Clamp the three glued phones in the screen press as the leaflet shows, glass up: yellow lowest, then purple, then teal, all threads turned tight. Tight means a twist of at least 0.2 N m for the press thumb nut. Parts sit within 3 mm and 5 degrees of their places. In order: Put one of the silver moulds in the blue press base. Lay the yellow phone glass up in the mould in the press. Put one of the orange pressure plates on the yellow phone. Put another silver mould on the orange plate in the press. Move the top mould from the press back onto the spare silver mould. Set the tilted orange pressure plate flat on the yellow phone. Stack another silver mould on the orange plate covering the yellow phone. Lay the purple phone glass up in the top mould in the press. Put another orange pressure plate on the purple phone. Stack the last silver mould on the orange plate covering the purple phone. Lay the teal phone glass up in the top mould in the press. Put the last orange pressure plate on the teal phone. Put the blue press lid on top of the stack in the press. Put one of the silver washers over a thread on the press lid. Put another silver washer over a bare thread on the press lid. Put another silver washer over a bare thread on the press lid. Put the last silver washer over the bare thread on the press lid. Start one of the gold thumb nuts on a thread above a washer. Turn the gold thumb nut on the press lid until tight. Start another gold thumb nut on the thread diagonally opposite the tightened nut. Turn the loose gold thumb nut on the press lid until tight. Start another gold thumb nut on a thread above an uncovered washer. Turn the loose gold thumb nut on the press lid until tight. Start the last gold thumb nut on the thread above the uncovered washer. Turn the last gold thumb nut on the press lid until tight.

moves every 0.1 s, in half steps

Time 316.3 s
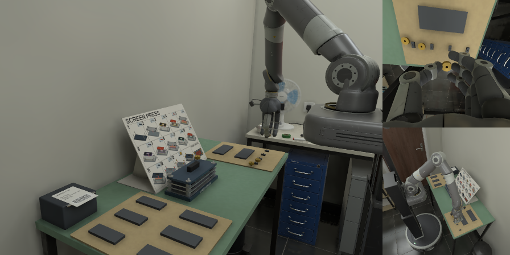C515 R594589575500600501539499592020t500479675i530513677m500522679r470515677e578443514

R428500422500416500500t500503499i500501500m500491497
R428500420500408500500
R428500422498404500500m500493498r500499500
R428500422498400500500m500492498
R428500424498398500500t500505499
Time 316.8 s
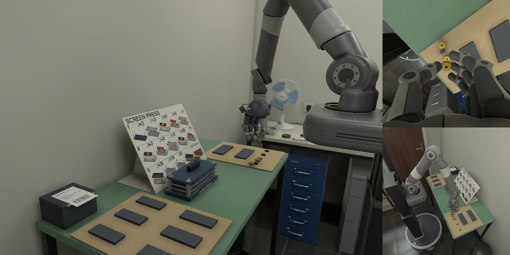C515 R574589553500600501451499587020t500478676i530514677m500521679r470516677e581434503

R430498425500396500500
R430498425500396502500
R432500425498396502500e497490478
R435500429498396502500t500504499m500493498r500501500
R435500429498396500500i500500501
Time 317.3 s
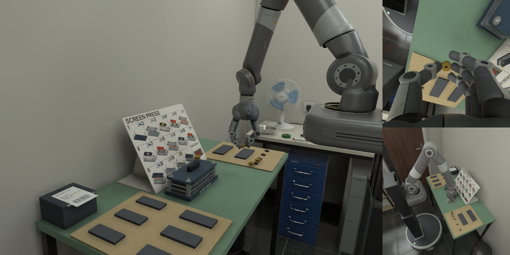C515 R555589532498600500400498504020t500478676i530514677m500521679r470515677e580431497

R433500429498396500500t500503499i500501501m500494498
R433500427498396502500
R433500427498396502500
R430498425498396502500t500502499r500501500
R428500424498398500500m500495498
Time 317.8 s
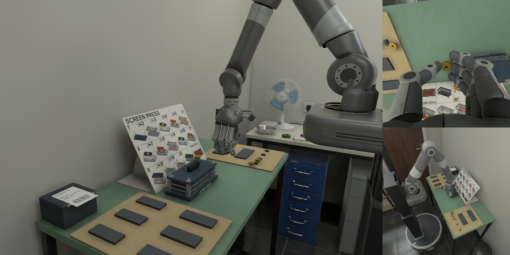C515 R536589512499600498445498416020t500477676i530515678m500521679r470516677e577431494

R428500424498400500500
R428500422498402502500t500504499m500494498
R428500422498408502500t500505498r500499500
R428500422498414500500t500506498i500499500m500493498e461520485
R428500422498422500500e457522482
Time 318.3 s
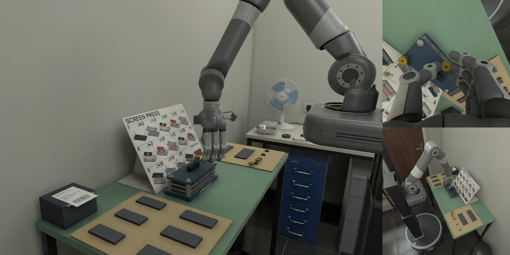C515 R516589490502600497534496406020t500477676i530515678m500520679r470516677e567436491

R428500422500430502500e458524486
R430500425500440502500e458528488
R442504436498456500500e462528487
R457508454498474500500e470524486
R476508473500488502500t500504499m500494498e480514491
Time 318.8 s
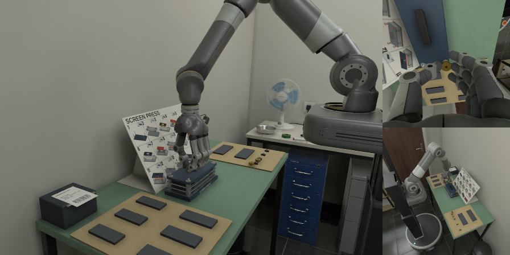C515 R499590471503600497575496434020t500478676i530514678m500521679r470516677e556443487

R493504491
Ri500501500
hold
hold
R500498500
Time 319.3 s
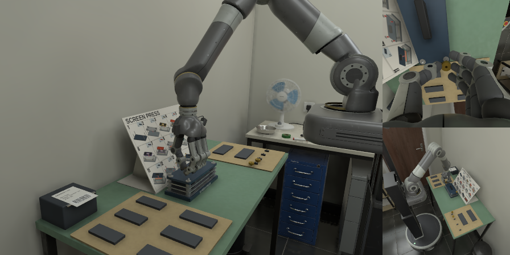C515 R497590470502600498576497435020t500477676i530515678m500521679r470516677e555444487

Rm500493498
hold
R500500500
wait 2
R502508500
R502516500498500502500
R502520500
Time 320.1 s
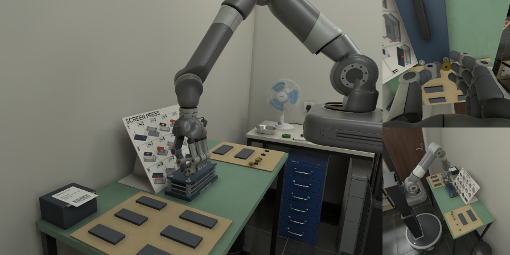C515 R498592470502600497576497435020t500477676i530515678m500521679r470516677e555445487

R502520500
R502516500
R500512500
R500510500
R500508500
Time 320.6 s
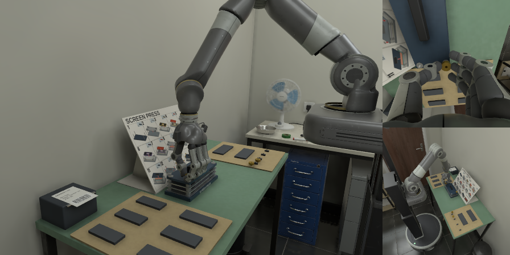C515 R498597470501600497576497435020t500477676i530515678m500521679r470516677e552447487

R500504500
R500502500500504500500
R500500500500532500500
R500500500500564500500
R502500500500588500500
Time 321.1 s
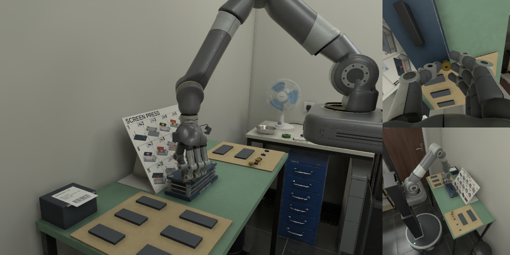C515 R498597470501600497558497418020t500477676i530515678m500521679r470516677e552447485

R502500500500604500500
R502500500500608500500
R502500500500610500500
R502500498500610500500
R500500498500608500500e495494440
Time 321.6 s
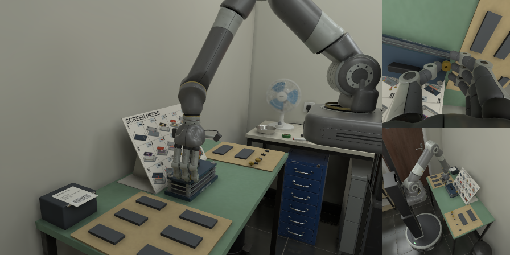C515 R498597469497600497459497409020t500477676i530515678m500521679r470516677e551444473

R500500498500608500500
R500500498502608500500m500494498
R500500500500608500500
R500500500500610500500
R500500500500608500500t500503499
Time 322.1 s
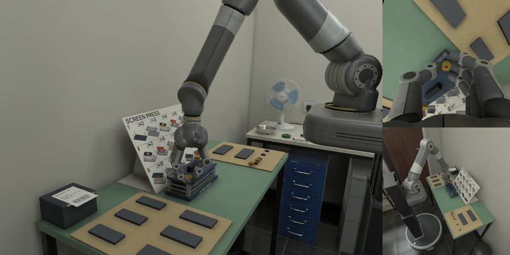C515 R498597469497600501400497492020t500478676i530515678m500521679r470516677e550444457

R500500498500608500500
R500500500502608500500
R500502500502608500500
R500500500500608500500
R500500500500608500500
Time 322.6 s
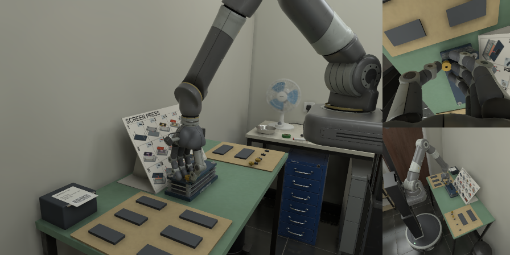C515 R498597469499600503444497583020t500477676i530515678m500521679r470516677e549447441

R500502500500608500500e495528440
R500500502500608500500
R500500502500608500500
R500500502500610500500
R500500502502610500500t500504499m500493498
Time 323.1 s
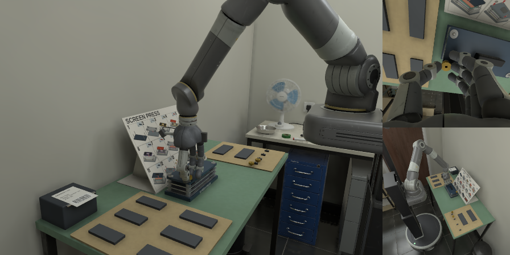C515 R497597470503600502545497589020t500477676i530515678m500521679r470516677e548455427

R500502502502608500500
R500500502500608500500
R502500502500608500500
R502502500500608500500
R502500500500608500500e500544456
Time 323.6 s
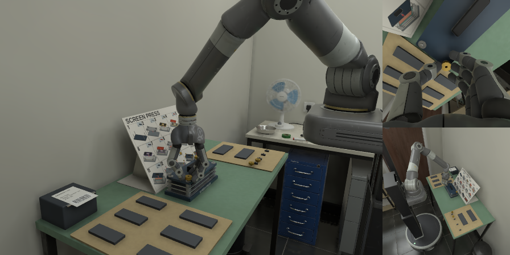C515 R498598470503600499599497515020t500477676i530515678m500521679r470516677e547465415

R502500500500610500500
R502502500500606500500
R502500500500594500500
R500500500500576500500m500494498
R500502500500544500500
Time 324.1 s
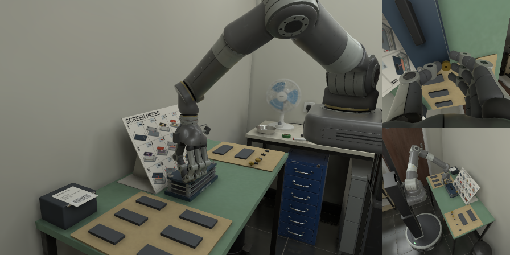C515 R498598470501600497562497422020t500477676i530515678m500520679r470516677e548476405

R500500500500514500500t500504499
hold
hold
R500498500504482501500t500503499m500496499
R500496498506460501500t500501500m500499500
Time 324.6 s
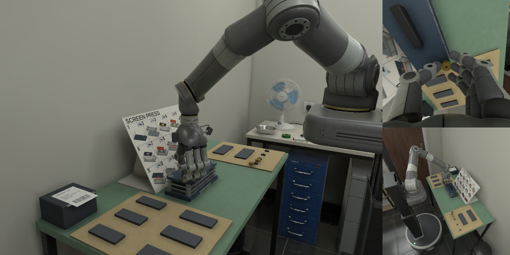C515 R498598470500600498562498421020t500477676i530515678m500521679r470516677e548476404

R500498498504430501500t500499500i500501500m500501500r500501500
R500498500502404502500t500498500i500503500m500502500r500503500
R500498500500394500500t500496500i500504500m500503500r500504500
R500500500500394500500t500496499i500505500m500504499r500505500
R500500500500394500500t500496499i500507500m500503499r500506500
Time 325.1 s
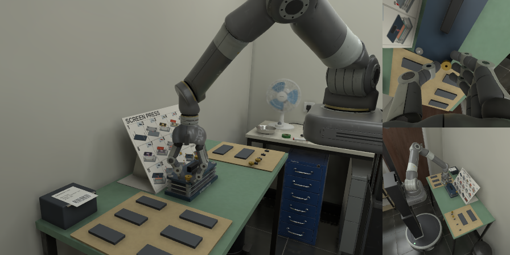C515 R498597469500600500600500497027t500473677i530519678m500524679r470520677e549465412

R502498500500394500500t500499499i500506500m500501499
R500498500500394500500r500503501
R500500502500394500500t500501500e499468547
R500500500500392500500
R502498500500392500500
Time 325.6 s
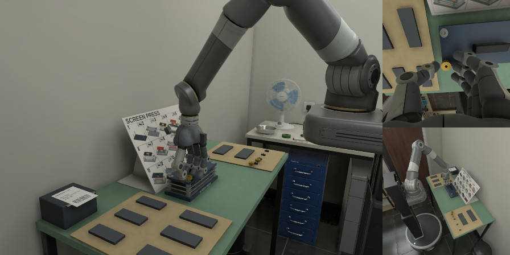C515 R498597469500600500553500585030t500472676i530524678m500525678r470525678e548455426

R500498500500394500500
R500500502500394500500
R500500500500394498500
R500498500500394498500
R500498500498394500500
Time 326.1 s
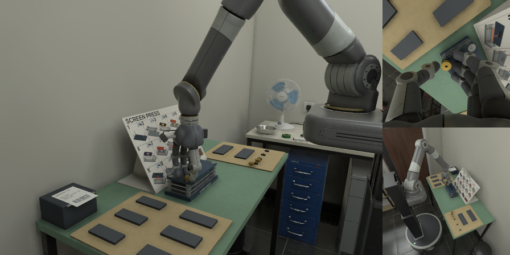C515 R498597469500600501453500588029t500473676i530524678m500525678r470525678e549448440

R502500502498394500500
R502500502500394500500e502490542
R500500500500396500500
R500500498500394500500
R500500500500394500500
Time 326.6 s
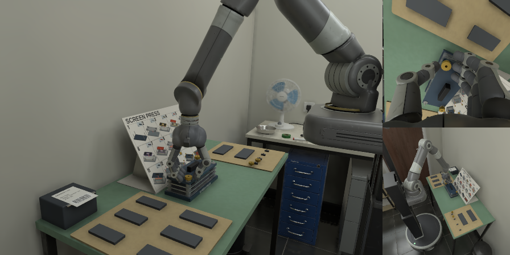C515 R498597469500600500400500504029t500473676i530524678m500525678r470525678e549445454

R500500502500394500500
R500500500500394498500
R500500500500394498500
R500500502500396500500
R500500502498396500500e504500538
